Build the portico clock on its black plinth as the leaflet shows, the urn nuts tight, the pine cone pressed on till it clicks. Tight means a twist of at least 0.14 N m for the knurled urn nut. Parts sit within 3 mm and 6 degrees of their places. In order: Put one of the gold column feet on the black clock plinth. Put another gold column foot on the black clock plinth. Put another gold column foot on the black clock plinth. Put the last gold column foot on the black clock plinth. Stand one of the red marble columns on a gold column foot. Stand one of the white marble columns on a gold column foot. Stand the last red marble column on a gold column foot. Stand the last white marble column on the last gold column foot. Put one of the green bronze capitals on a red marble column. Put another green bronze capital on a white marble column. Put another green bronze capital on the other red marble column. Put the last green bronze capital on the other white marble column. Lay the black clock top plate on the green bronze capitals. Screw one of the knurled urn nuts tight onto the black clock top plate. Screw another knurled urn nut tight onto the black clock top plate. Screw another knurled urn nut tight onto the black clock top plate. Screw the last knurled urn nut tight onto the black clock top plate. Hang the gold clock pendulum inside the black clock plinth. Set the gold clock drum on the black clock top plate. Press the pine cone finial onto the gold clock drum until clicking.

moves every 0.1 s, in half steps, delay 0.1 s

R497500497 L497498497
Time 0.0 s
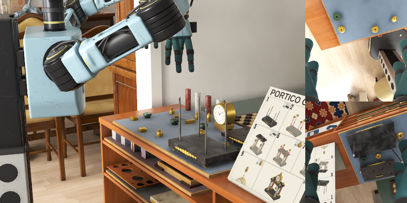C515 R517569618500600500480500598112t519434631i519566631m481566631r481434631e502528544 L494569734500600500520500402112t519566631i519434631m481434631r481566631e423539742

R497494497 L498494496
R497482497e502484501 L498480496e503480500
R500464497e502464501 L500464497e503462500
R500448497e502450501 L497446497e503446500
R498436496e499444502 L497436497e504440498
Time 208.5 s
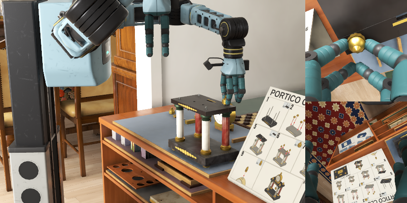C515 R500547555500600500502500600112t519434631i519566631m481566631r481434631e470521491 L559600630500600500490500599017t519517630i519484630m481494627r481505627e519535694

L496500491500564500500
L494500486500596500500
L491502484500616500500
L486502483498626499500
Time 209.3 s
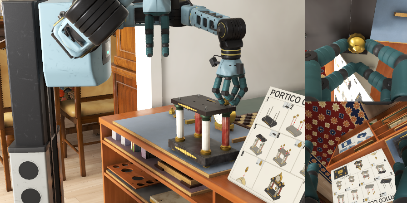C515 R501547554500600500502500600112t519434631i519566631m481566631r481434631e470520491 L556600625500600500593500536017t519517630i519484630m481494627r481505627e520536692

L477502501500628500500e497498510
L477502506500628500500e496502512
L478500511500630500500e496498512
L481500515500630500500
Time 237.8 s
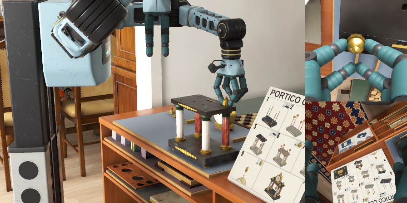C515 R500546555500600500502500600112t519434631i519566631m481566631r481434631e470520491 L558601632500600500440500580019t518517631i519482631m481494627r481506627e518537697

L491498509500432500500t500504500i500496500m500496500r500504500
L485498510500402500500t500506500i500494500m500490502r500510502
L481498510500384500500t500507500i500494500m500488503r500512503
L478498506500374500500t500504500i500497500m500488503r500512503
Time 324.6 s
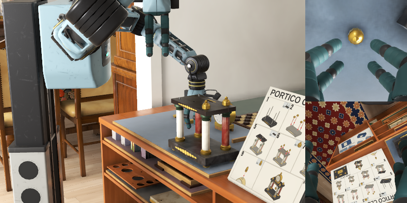C515 R500546555500600500502500600112t519434631i519566631m481566631r481434631e470521491 L537640691499600500444499417037t518526631i519473631m481473631r481526631e486548733

L498528499
L497522501
L500512500501500498500
hold
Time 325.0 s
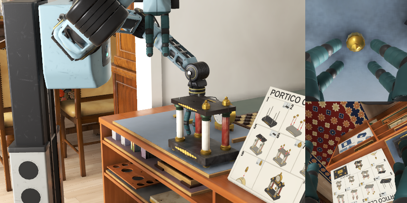C515 R500546555500600500502500600112t519434631i519566631m481566631r481434631e470521491 L537645692499600500442499418037t518526631i519473631m481473631r481526631e487549732

hold
hold
Lt500495500i500506500m500506500r500495500
Li500504500m500504500r500497500
Lt500491498i500514497m500515496r500486497
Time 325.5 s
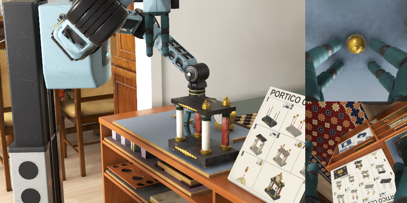C515 R500546555500600500502500600112t519434631i519566631m481566631r481434631e470521491 L538646691500600500442500418033t518524631i519475631m481476631r481524631e487549732

Lt500497500i500504500m500505500r500497500
Lt500497501i500504501m500504501r500497501
Lt500502501i500497501m500502501r500499501
Lr500497501
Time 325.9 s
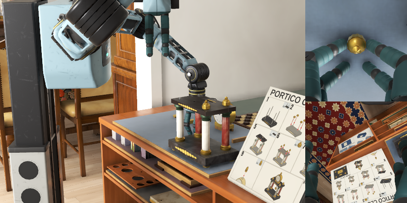C515 R500546555500600500502500600112t519434631i519566631m481566631r481434631e470521491 L538645691500600500442500418023t518520631i519481631m481483631r481518631e487549732

Lt500489496i500518493m500517493r500484494
Lt500475489i500536481m500533481r500468482
Lt500468483i500545469m500540470r500460470
Lt500472485i500540473m500528479r500471479
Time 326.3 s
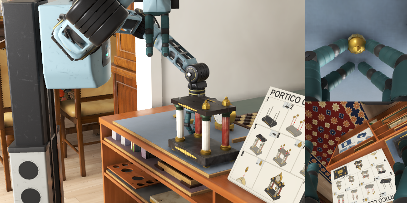C515 R501546555500600500502500600112t519434631i519566631m481566631r481434631e470521491 L538646691500600500442500418018t518517630i519484630m481496626r481506627e487549732

Lt500474487i500538476m500525482r500474482
L498494499t500477489i500536479m500523485r500476485
L497474501t500478490i500534480m500521486r500478486
L497448501t500479490i500533481m500520487r500479487
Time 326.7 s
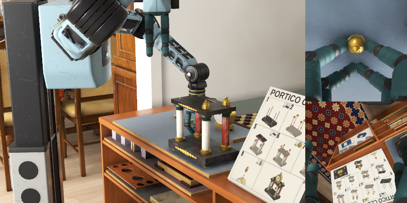C515 R501546555500600500502500600112t519434631i519566631m481566631r481434631e470521491 L538645691500600500442500418017t518517630i519483630m481496626r481506627e487549732

L496416500t500480491i500532482m500519488r500480488
L489392499500498500500i500531483r500481488
L481384497500480500500t501481492i500531484m500518489r500481489
L473390492499458502500r500482489
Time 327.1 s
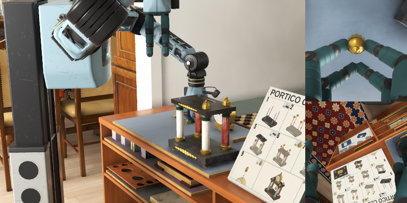C515 R501546555500600500502500600112t519434631i519566631m481566631r481434631e470521491 L537630691500600500443500418017t518517630i519483630m481496626r481506627e480544736

L467404489501438503500
L465416485501426503500i500530484m500517490
L462428482501418503500t499482493r500482490
L461438479500416500500r500483490
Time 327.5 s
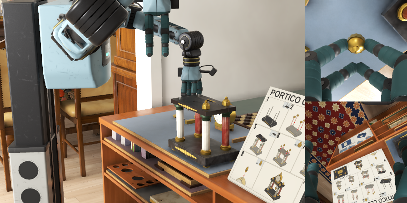C515 R500546555500600500502500600112t519434631i519566631m481566631r481434631e470521491 L531613689500600500477500403017t519517630i519483630m481496627r481506627e474541739

L460446478499416502500i500530485
L463454476499416502500
L465460472499416502500i500529486m500516491
L467466469501416503500t500482493i500528486m500515491r500484491
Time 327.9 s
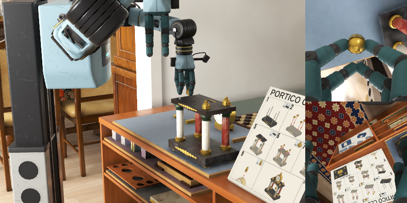C515 R500546555500600500502500600112t519434631i519566631m481566631r481434631e470521491 L525604685500600500528499404018t518517630i519483630m481496627r481506627e471540740

L470472463499418502500e513490498
L473476458500418500500t500483493i500527486r500485491e522490496
L476482451500418500500t500484494m500514492r500485492e534492491
L480486444500418500500i500526487r500486492e543494487
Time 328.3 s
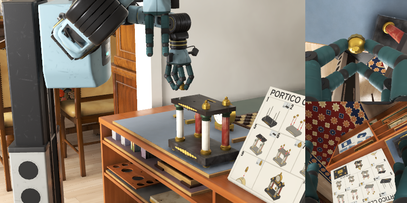C515 R501546555500600500502500600112t519434631i519566631m481566631r481434631e470521491 L520599679500600500572499430018t518517630i519483631m481496627r481506627e473539739

L486488438499418502500m500513493e554494479
L490490433499418502500e563492472
L496492432500416500500e569492469
L503494431500416500500t500485494i500525488r500487493e572494464
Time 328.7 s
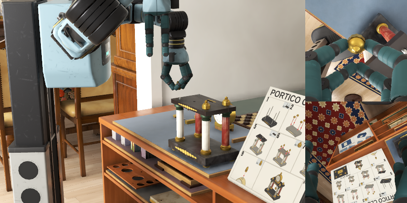C515 R500547555500600500502500600112t519434631i519566631m481566631r481434631e470521491 L518597668500600500596500474018t518517630i519483631m481495627r481506627e484537735

L508494431498416499500m500512493e570494458
L512494431498418499500e569490453
L519492435498420499500
L523492440498426499500
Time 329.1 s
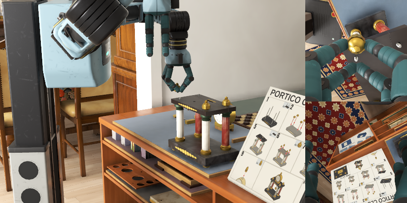C515 R500547555500600500502500600112t519434631i519566631m481566631r481434631e470521491 L520596655500600500597500524018t518517630i519483631m481495627r481506627e497536726

L523496449498440499500
L520502463498456499500
L511504479498474499500
L505502491
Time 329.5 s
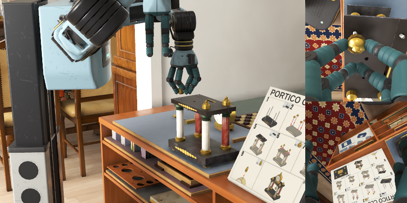C515 R501547555500600500502500600112t519434631i519566631m481566631r481434631e470521491 L524596647500600500583500556018t518517630i519483631m481495627r481506627e504536720

hold
hold
hold
hold
hold
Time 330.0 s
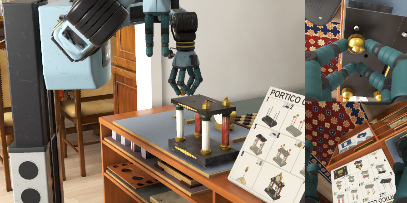C515 R501546555500600500502500600112t519434631i519566631m481566631r481434631e470521491 L524596646501600500581500559018t518517630i519483631m481495627r481506627e504536720

hold
L496500503
hold
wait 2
L494500506
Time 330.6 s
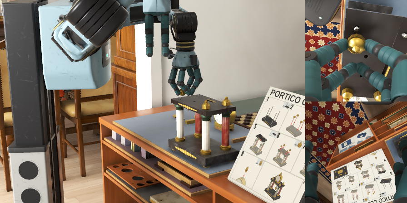C515 R500546555500600500502500600112t519434631i519566631m481566631r481434631e470521491 L524596646501600500581500559018t518517630i519483631m481495627r481506627e504536720

L490502510
L487504516
L487504516
L492506511
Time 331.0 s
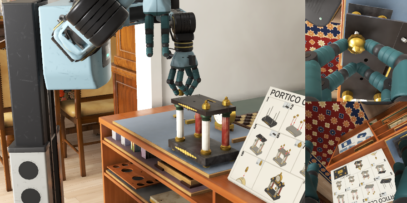C515 R500546555500600500502500600112t519434631i519566631m481566631r481434631e470521491 L523597648501600500581500559018t518517630i519483631m481495627r481506627e502536722

L494506506502500501500
L496508503
L497508501
L497510501
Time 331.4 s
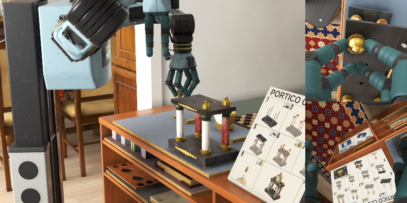C515 R501546555500600500502500600112t519434631i519566631m481566631r481434631e470521491 L522599649500600500581500559018t518517630i519483631m481495627r481506627e502537722

L497510501
hold
hold
hold
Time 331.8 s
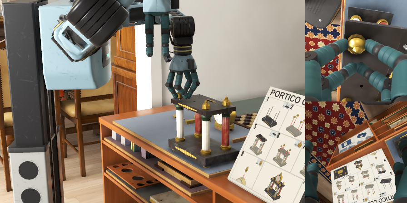C515 R501546555500600500502500600112t519434631i519566631m481566631r481434631e470521491 L522600649500600500581500559018t518517630i519483631m481495627r481506627e502537722

L494500499500530500500
L488500498500564500500
L483500498500596500500
L480500498500614500500e499496502
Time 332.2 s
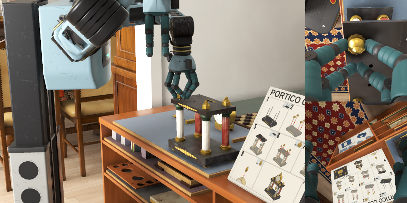C515 R501547555500600500502500600112t519434631i519566631m481566631r481434631e470521491 L521600649500600500595500531018t518517630i519483631m481495627r481506627e502538722

L478500502500624500500e496494503
L479500505500626500500e495494504
L481500510500628500500e490498510
L482500513500628500500e488498509
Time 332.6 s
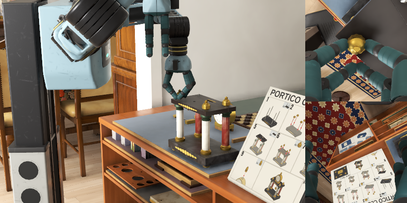C515 R500546555500600500502500600112t519434631i519566631m481566631r481434631e470521491 L518600649500600500590500456018t518517630i519483631m481495627r481506627e501537723

L485500515500628500500e486500513
L489500517500628500500e484500517
L492500519500628500500e483500516
L494500519500628500500e482500517
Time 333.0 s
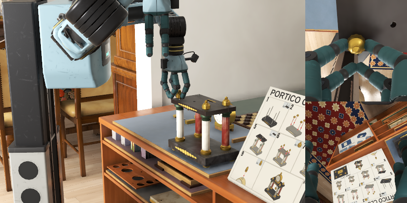C515 R500546555500600500502500600112t519434631i519566631m481566631r481434631e470520491 L515600652500600500532500405018t518517630i519483631m481495627r481506627e498537726

L498500520500628500500e482502513
L503500520500628500500e483500516
L506500519500628500500e484498509
L509500516500628500500e488496509
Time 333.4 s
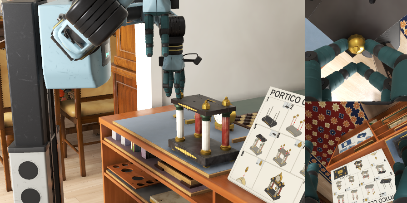C515 R500546555500600500502500600112t519434631i519566631m481566631r481434631e470521491 L516600655500600500455500411018t518517630i519483631m481495627r481506627e495536728

L513500514500628500500
L515500510502628501500i500526487m500513493
L517500507500628500500
L517500502500628500500
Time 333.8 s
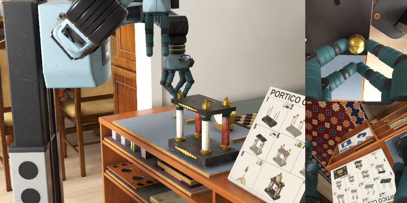C515 R500546555500600500502500600112t519434631i519566631m481566631r481434631e470521491 L518600657500600500405500469018t518517630i519483630m481495627r481506627e494537729

L517500498500628500500e507496495
L516500495500628500500e512494491
L515500492500628500500e513494489
L513500489500626500500e516496488
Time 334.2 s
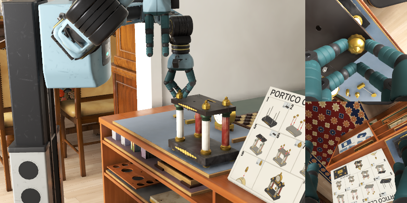C515 R501546555500600500502500600112t519434631i519566631m481566631r481434631e470521491 L522600657500600500411500545018t518517630i519483630m481495627r481506627e495536728

L509500487501616498500
L507500488501598498500
L502500492500564500500
hold
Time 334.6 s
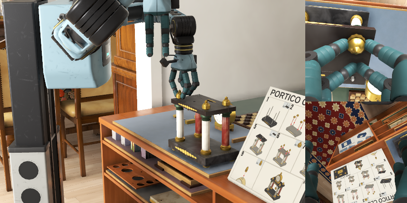C515 R501546555500600500502500600112t519434631i519566631m481566631r481434631e470521491 L524600655500600500453500588018t518517630i519483630m481495627r481506627e497536726

L498500499500510500500
hold
hold
L497500501500496500500t500489496i500520491m500510495r500490495
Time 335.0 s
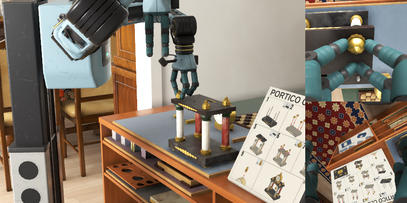C515 R500546555500600500502500600112t519434631i519566631m481566631r481434631e470521491 L524600655500600500457500590018t518517630i519483630m481495627r481506627e497536726

L498500504500488500500t500496499i500507498m500503499r500497499
L494500506500462500500t500501500i500499500m500499500r500501500
L492500511500432500500t500503500i500497500m500497500r500503500
L486500513500402500500t500505500i500495500m500495500r500505500
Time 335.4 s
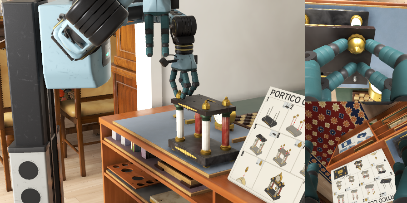C515 R500546555500600500502500600112t519434631i519566631m481566631r481434631e470521491 L523600656500600500440500580022t518519630i519481631m481494627r481508628e497536727

L483500514500382500500t500507500i500494500m500487502r500511502e485498510
L481500510501374498500t500505501i500494500m500486503r500512503e488496509
L478500506500370500500t500501501i500497500m500488503r500511503e489498508
L478500502500368500500i500499500m500492502r500507502e493502505
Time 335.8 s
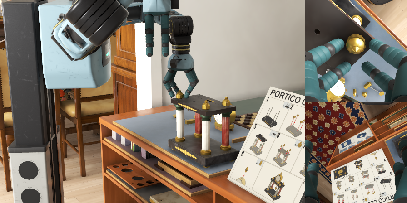C515 R500546555500600500502500600112t519434631i519566631m481566631r481434631e470521491 L520600658500600500402500518034t518525631i519475631m481481630r481519630e494536729

L479498498500368500500i500501500r500504501e496504503
L479498493500368500500m500497501r500503500e501502498
L480498491500368500500e504500497
L482500488500368500500r500501500e508500493
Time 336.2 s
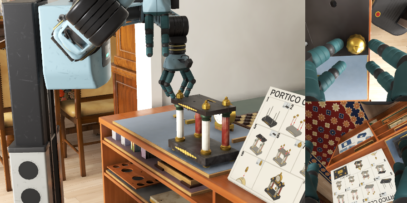C515 R500546555500600500502500600112t519434631i519566631m481566631r481434631e470521491 L517600657500600500420500441032t518524631i519476631m481477631r481524631e494536729

L486500483500368500500e513500493
L488500480500368500500e516502491
L493498480500368500500e517500489
L497500480500368500500e518502487
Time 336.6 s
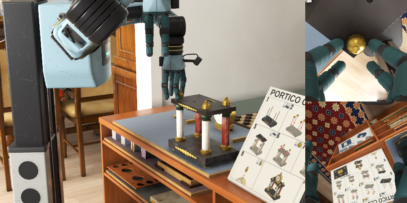C515 R501546555500600500502500600112t519434631i519566631m481566631r481434631e470520491 L515600654499600500488500401032t518524631i519476631m481476631r481524631e496537727

L500500479500370500500e519504485
Re499500502 L506500481500370500500e518500483
L510498482500368500500
L512498486500368500500
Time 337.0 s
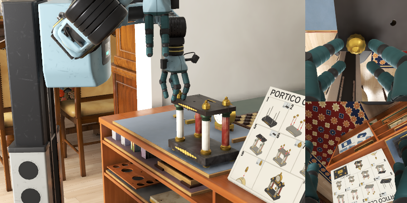C515 R500547555500600500502500600112t519434631i519566631m481566631r481434631e470520491 L516600650499600500563500423032t518524631i519476631m481476631r481524631e500537724

L513498489501368498500
L517500493501368498500
L518500496500368500500e507500495
Re504506500 L518500501498368499500e505496496
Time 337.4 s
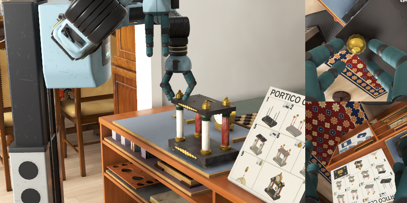C515 R500546555500600500502500600112t519434631i519566631m481566631r481434631e470520491 L519600648500600500600500493032t518524631i519476631m481476631r481524631e502538722

L518500505500368500500
L518498509500368500500
L517498511500368500500
L512498516500370500500
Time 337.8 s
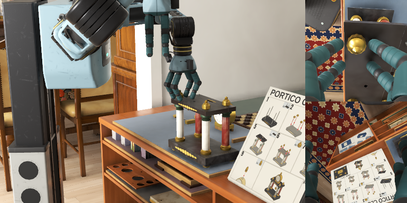C515 R501546555500600500502500600112t519434631i519566631m481566631r481434631e470521491 L523600650500600500573500568032t518524631i519476631m481476631r481524631e501538723

L508500518501372498500e490500510
L506500519501382498500e490500510
L502500517500400500500e489498508
L499500511500436500500
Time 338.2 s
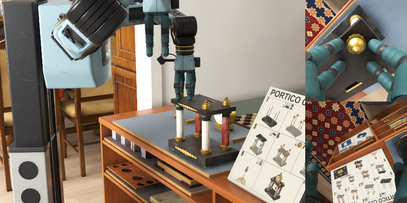C515 R500546555500600500502500600112t519434631i519566631m481566631r481434631e470521491 L524600653500600500509500600032t518524631i519476631m481476631r481524631e499538724

L497498505500468500500
L499498502
hold
hold
